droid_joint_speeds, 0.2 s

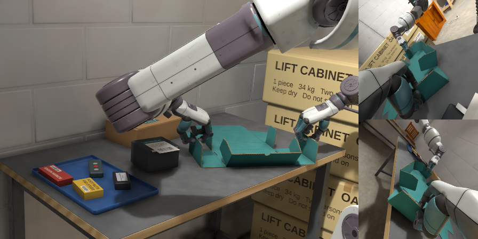R joints 27 36 -23 97 75 -66 -73, 627 -193 55, 28 10 -95, 6 99 13, 0, tips 24 46 133, 28 65 135, 9 53 89. L joints 43 47 -46 89 95 -57 -84, 652 221 55, 27 -14 -95, 7 99 -12, 0, tips 25 -48 132, 28 -67 134, 9 -54 89. Torso joints 556. Base. Camera -784 747 571, 92 -29 -27, -29 -96 6

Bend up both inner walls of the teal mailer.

[-0.01, 0.00, 0.00, 0.01, 0.00, 0.00, 0.00, 1.00, 0.000, 0.000, 0.000, 0.002, -0.005, 0.001, 0.000, -0.001, -0.014, -0.01, 0.01, 0.00, 0.01, 0.00, 0.00, 0.00, 1.00, 0.001, -0.011, -0.005, 0.001, 0.008, -0.006, 0.000, -0.003, -0.012, 0.000, 0.000, 0.000, 0.00]
